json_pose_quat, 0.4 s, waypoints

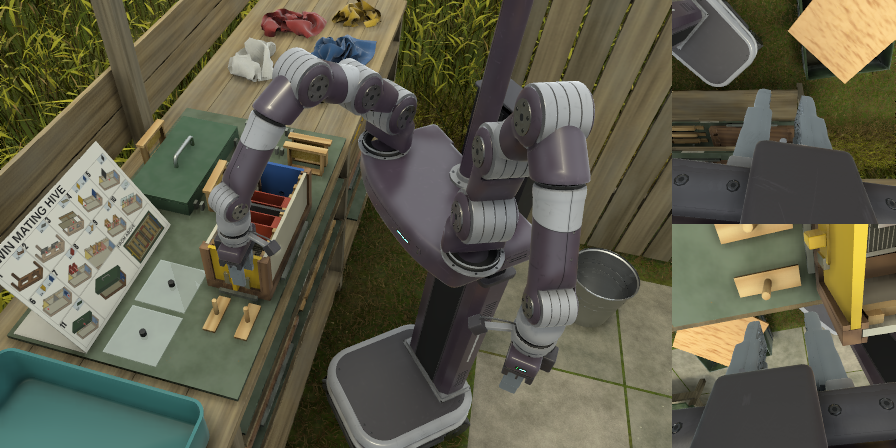R 484 -43 179, -2 0 -100, -64 -76 1, 36. L 139 439 269, -1 1 -100, 78 63 0, 24. Base. Camera 639 719 1151, -31 -61 -73, -91 42 3
{"right": {"position": [0.484, -0.043, 0.179], "rotation": [0.004, 0.939, -0.343, -0.010], "gripper": 0.036}, "left": {"position": [0.139, 0.439, 0.269], "rotation": [0.005, -0.431, -0.902, -0.002], "gripper": 0.024}, "base": [0.000, 0.000, 0.000]}

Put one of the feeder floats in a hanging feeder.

{"right": {"position": [0.497, -0.023, 0.108], "rotation": [0.002, 0.939, -0.343, 0.000]}}
